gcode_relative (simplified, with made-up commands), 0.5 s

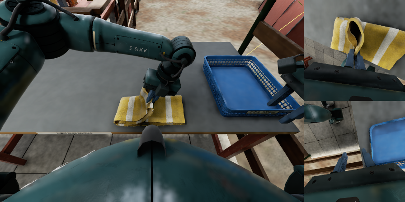R 291 -346 960, -1 0 -100, 100 1 -1, 45. L 394 4 875, -1 37 -93, 0 -93 -37, 7. Base. Head 0 52. Camera 104 0 1242, 62 0 -79, 0 -100 0

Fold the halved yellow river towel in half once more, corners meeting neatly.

T2 G91 G1 X0.3 Y-27.6 Z-23.3 A2.1 B-0.4 C0.1 S0.0
